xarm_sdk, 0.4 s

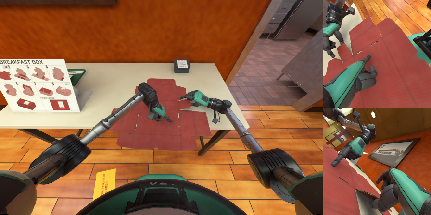R 554 -142 845, 40 70 -60, 12 60 79, 30, tips 15 16 124, 15 77 125, 6 44 75, -10 40 67, -21 40 59. L 424 48 826, -3 43 -90, -15 89 43, 0, tips 26 -84 88, 27 -148 91, 5 -40 63, -10 -38 58, -21 -38 54. Base. Head 0 48. Camera 108 1 1348, 62 0 -79, 0 -100 0
right.set_servo_cartesian([554.3, -142.4, 845.5, 127.1, 8.8, 156.9])
right.set_gripper_position(262)
right.move_thumb(14.8, 15.9, 124.4)
right.move_index(15.3, 77.3, 125.5)
right.move_middle(6.2, 43.5, 74.6)
right.move_ring(-9.8, 40.3, 66.5)
right.move_little(-20.9, 39.6, 59.2)
left.set_servo_cartesian([423.9, 48.0, 826.2, 154.5, 2.5, -171.3])
left.set_gripper_position(0)
left.move_thumb(26.4, -83.7, 87.6)
left.move_index(26.6, -148.0, 91.2)
left.move_middle(5.0, -40.2, 63.5)
left.move_ring(-9.9, -37.8, 58.3)
left.move_little(-21.0, -37.8, 54.3)
base.move(0.0, 0.0, 0.0)
head.move(0.1, 47.9)

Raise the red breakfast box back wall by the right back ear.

right.set_servo_cartesian([550.7, -145.2, 849.3, 127.1, 8.8, 156.1])
right.set_gripper_position(246)
right.move_thumb(15.6, 17.8, 124.4)
right.move_index(14.8, 77.3, 125.6)
right.move_middle(5.8, 43.9, 74.3)
right.move_ring(-10.7, 40.4, 66.1)
right.move_little(-21.0, 38.7, 59.6)
left.set_servo_cartesian([423.1, 47.9, 820.1, 152.6, 2.6, -171.2])
left.move_thumb(27.0, -83.5, 87.8)
left.move_index(30.7, -150.4, 87.0)
left.move_ring(-10.3, -37.9, 59.0)
left.move_little(-20.4, -37.6, 54.4)
